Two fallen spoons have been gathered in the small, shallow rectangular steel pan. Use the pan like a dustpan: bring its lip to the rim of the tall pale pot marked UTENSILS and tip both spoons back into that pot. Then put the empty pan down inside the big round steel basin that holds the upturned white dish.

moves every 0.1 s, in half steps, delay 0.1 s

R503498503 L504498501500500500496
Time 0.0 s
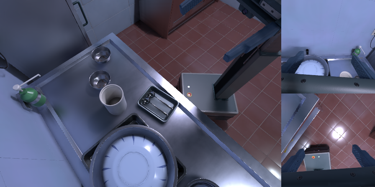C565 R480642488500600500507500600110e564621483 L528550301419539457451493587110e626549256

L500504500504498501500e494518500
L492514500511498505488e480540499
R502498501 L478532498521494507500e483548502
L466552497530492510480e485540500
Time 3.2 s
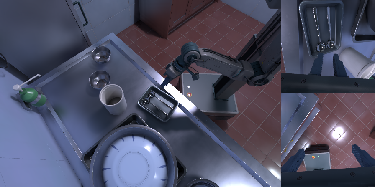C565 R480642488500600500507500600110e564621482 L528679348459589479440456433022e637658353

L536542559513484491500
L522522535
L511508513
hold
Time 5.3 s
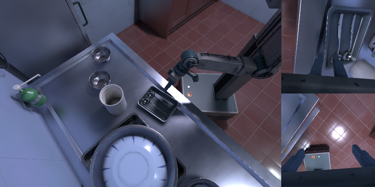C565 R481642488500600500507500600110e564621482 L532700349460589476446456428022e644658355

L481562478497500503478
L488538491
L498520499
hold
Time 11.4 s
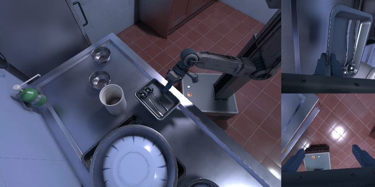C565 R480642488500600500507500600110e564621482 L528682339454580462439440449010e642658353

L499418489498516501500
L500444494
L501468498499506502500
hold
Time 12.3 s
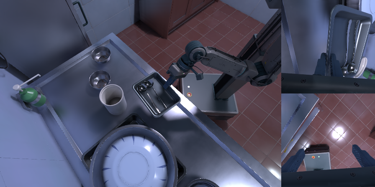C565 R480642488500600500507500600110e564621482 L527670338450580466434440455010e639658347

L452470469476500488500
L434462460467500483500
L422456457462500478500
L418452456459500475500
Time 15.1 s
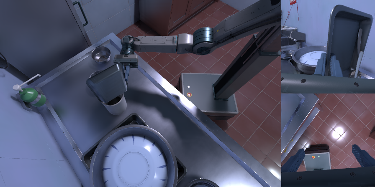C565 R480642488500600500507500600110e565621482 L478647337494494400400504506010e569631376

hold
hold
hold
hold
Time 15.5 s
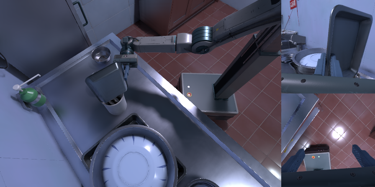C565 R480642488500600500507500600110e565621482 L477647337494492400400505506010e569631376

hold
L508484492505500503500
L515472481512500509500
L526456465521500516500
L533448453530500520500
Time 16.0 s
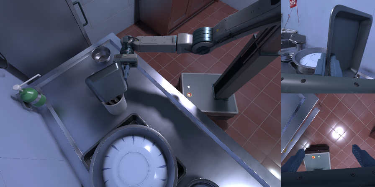C565 R480643488500600500507500600110e565621482 L478644335494497400400503506010e572634375

L535452437535500524500
L536464425537500526500
L535482414538500529500
L532496407538500529500
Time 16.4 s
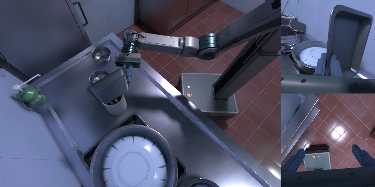C565 R481642488500600500507500600110e565621482 L483638325493516401401489505010e578640369

L531506407540500529500
L531510407538500529500
L530512409538500529500
L530516411538500529500
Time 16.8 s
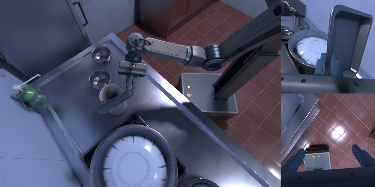C565 R480642488500600500507500600110e564621482 L488639310489536407404473501010e582643354

L527522412540500529500
L525528413540500529500
L524532415540500529500
L524536417540500527500
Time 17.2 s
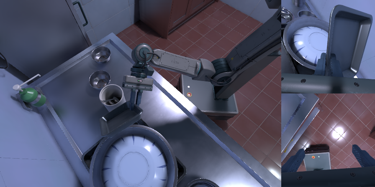C565 R480642488500600500507500600110e564621482 L492644295482554418409459493010e589644335

L523540421540500527500
L522546423540500527500
L519550426540500529500
L519554428540500529500
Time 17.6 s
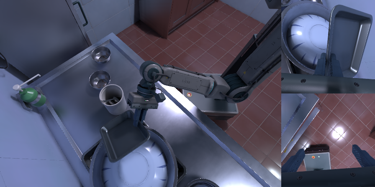C565 R480642488500600500507500600110e564621482 L495651282473568432416449482010e598640313

L516556430540498529500
L516560432540500527500
L513562435540500527500
L512564437540500527500
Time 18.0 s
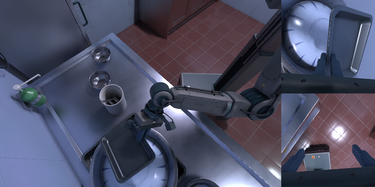C565 R480642488500600500507500600110e564621482 L497662270462577449424442470010e609633296

L510572437537500526500
L510578437531500523500
L510580445
L510574455510498509500
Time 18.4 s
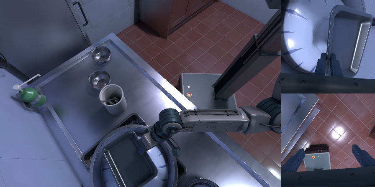C565 R480642488500600500507500600110e564621482 L498674260451580465432440458010e615628288

L507560473
L505546487501500502510
L503524497500500500508
hold
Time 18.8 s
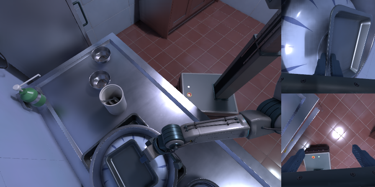C565 R480642488500600500507500600110e564621482 L498684255449580467434440456010e615629289

L504502501
hold
hold
hold
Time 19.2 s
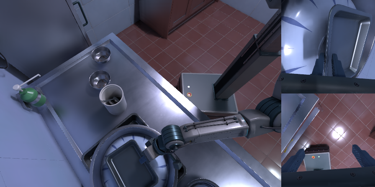C565 R480642488500600500507500600110e564621482 L498684255449579467434439456016e615629289

hold
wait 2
L513492507501500498503
L520478511501500498510
L532454521503500497500
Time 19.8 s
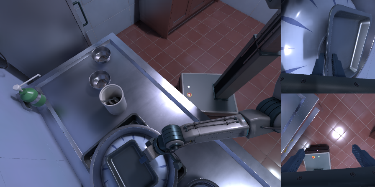C565 R480642488500600500507500600110e564621482 L499684255450580467434440456018e616629289

L540426527503500495522
L546406531506500491500
L549398533507500487521
L547396533510500486500
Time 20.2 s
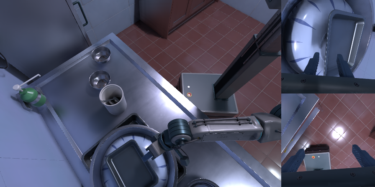C565 R481642488500600500507500600110e564621482 L506671259453582469432443454053e622622280

L544400530510500484507
L539412525510500486500
L532428521507502487500
L523452514
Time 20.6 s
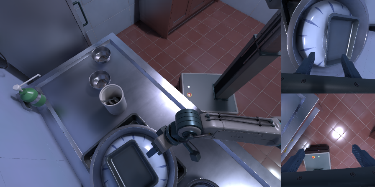C565 R480642488500600500507500600110e564621483 L512657263459587473427451451060e625610271

hold
hold
hold
L501496502
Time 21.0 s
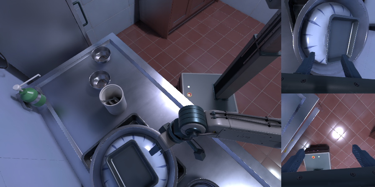C565 R480642488500600500507500600110e564621482 L513654264461588474426453451060e625607269

hold
hold
hold
L503494503
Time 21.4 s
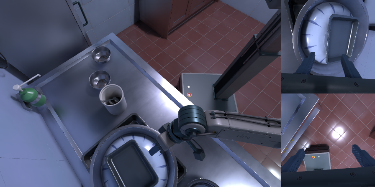C565 R480642488500600500507500600110e564621482 L513654264461588474426453451060e625607269

hold
hold
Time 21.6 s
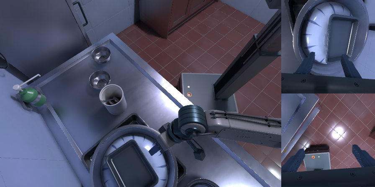C565 R480642488500600500507500600110e564621482 L513654264461588474426453451060e625607269

hold
hold
hold
hold
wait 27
done
